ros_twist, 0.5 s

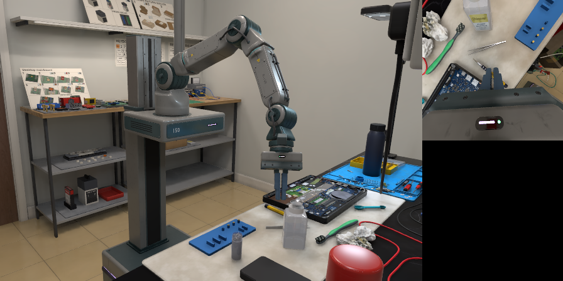R 697 -120 62, 26 -30 -92, -77 -63 -2, 4. Base. Camera 1150 -848 409, -69 69 -23, 70 71 2

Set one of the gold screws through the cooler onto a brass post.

twist: {linear: {x: 0.049, y: 0.106, z: 0.005}, angular: {x: 0.00, y: 0.02, z: 0.70}}
gripper: {position: 0.006}
cmd_vel: {linear: {x: 0.000, y: 0.000}, angular: {z: 0.000}}
